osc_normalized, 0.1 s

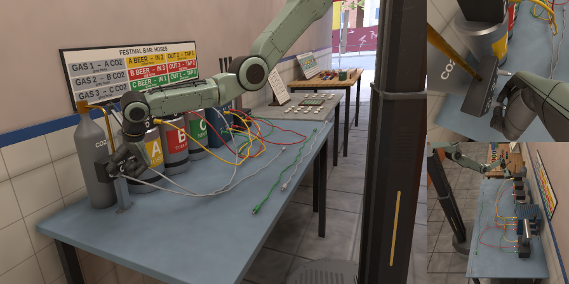R 713 363 948, 60 37 -71, -20 -80 -57, 1, tips 22 42 128, 24 69 131, 8 55 75, -14 52 67. Base. Camera 130 1064 1309, 32 -90 -31, -95 -31 -9

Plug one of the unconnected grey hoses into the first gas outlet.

[0.008, 0.006, 0.006, 0.006, 0.019, -0.036, 1.00, 0.000, 0.000, 0.000, 0.000, 0.000, 0.000, 0.000, 0.000, 0.000, 0.000, 0.000, 0.000, 0.000, 0.000, 0.000]
